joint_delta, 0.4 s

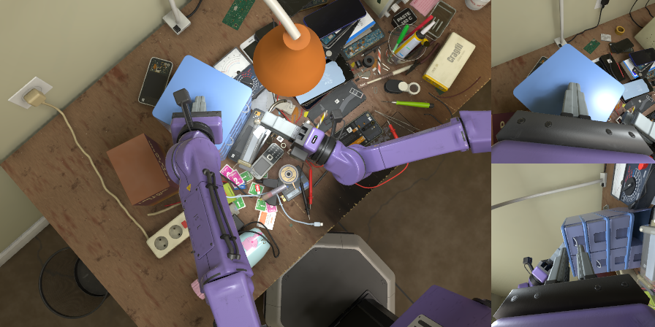R joints 70 57 71 111 144 -58 -127, 591 -159 181, 94 33 0, 0 0 -100, 19. L joints 117 -21 11 56 38 -25 143, 708 -69 220, 52 -43 -74, -64 -77 0, 0. Torso joints 742. Camera 484 6 1073, 8 -7 -99, -67 -74 0

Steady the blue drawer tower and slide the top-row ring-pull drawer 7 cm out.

R505455506442508518507500 L487496492487499491508500
